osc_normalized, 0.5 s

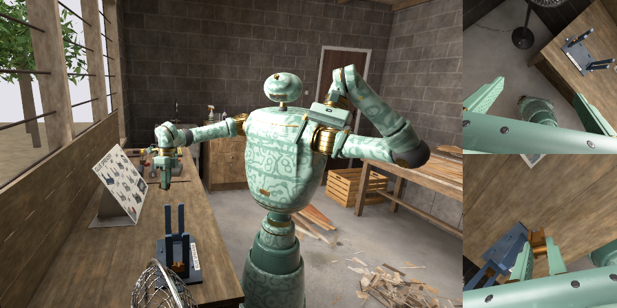R 554 -199 204, 10 7 -99, -85 -51 -12, 21. L 378 329 442, 40 -13 -91, 5 -99 16, 110. Base. Camera 1073 660 616, -69 -67 -27, -70 71 4

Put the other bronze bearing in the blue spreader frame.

[0.096, 0.393, 0.089, 0.052, 0.228, 0.483, 0.99, 0.001, 0.002, -0.001, 0.000, 0.000, 0.000, -1.00, 0.000, 0.000, 0.000]
